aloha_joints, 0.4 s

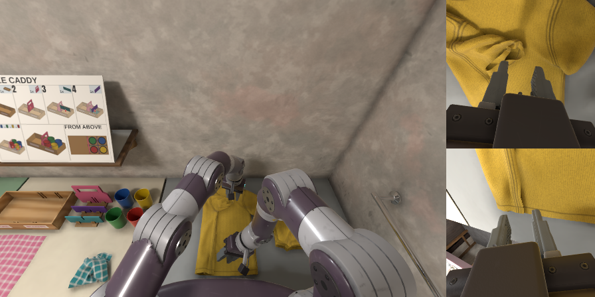R joints -17 14 78 86 94 31 -78, 269 -4 861, -9 51 -85, 0 -86 -52, 32. L joints -26 71 6 59 0 43 7, 533 -45 866, 1 0 -100, -34 -94 0, 35. Torso joints 786. Base. Camera 24 -1 1666, 72 0 -69, 0 -100 0
[-0.461, 1.234, 0.112, 1.038, -0.008, 0.744, 0.124, 0.37, -0.300, 0.248, 1.365, 1.496, 1.640, 0.546, -1.354, 0.34, 0.786, 0.000, 0.000, 0.000]

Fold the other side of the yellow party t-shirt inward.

[-0.389, 1.080, 0.173, 1.202, -0.007, 0.669, 0.133, 0.41, -0.110, 0.252, 1.133, 1.666, 1.322, 0.428, -1.206, 0.42, 0.786, 0.000, 0.000, 0.000]
